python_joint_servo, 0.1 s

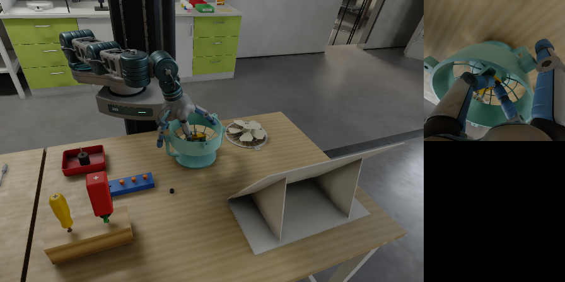R joints 90 -135 74 15 -75 74 -85, 327 299 110, -12 26 -96, -91 -42 0, 4, tips 0 -12 158, 102 0 154, 0 11 158, -102 0 154. Torso joints 567. Base. Camera 1036 395 654, -78 -1 -62, -7 99 8
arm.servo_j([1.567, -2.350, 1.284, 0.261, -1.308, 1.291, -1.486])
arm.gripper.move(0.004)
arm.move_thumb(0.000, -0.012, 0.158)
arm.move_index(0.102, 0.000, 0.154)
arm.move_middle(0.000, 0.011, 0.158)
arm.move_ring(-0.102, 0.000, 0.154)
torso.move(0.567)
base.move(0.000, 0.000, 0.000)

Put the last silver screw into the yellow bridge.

arm.servo_j([1.570, -2.352, 1.291, 0.254, -1.307, 1.290, -1.488])
arm.gripper.move(0.000)
arm.move_thumb(0.000, -0.008, 0.155)
arm.move_middle(0.000, 0.002, 0.153)
